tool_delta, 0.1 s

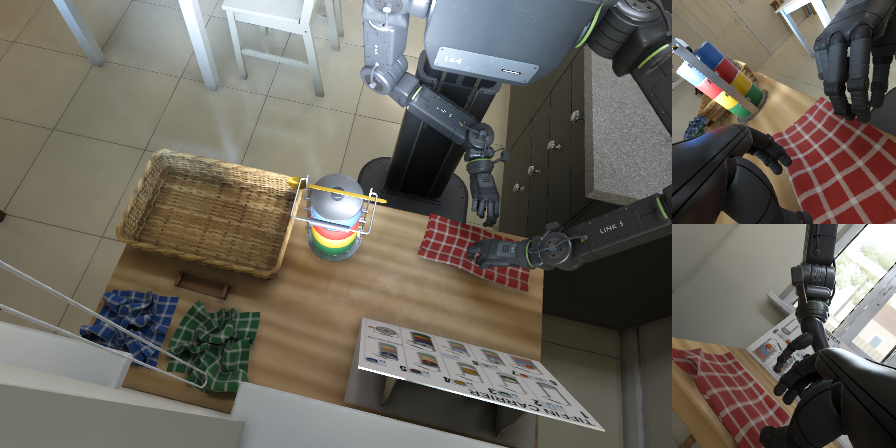R 420 1014 492, 4 81 -58, 5 -58 -81, 30, tips 13 18 105, 20 61 105, 6 60 105, -8 34 55, -18 33 50. L 401 1002 379, -2 100 1, 93 3 -35, 46, tips 13 -10 104, 20 -68 105, 5 -68 105, -8 -34 56, -18 -33 50. Base. Camera 1069, 4 91 42, 100 -4 0

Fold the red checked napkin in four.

R501494509498500500506t500496500i500503500m500504500r500500499l500500500 L500500500500500500501t500500500m500500500r500500499l500500500 B500500500
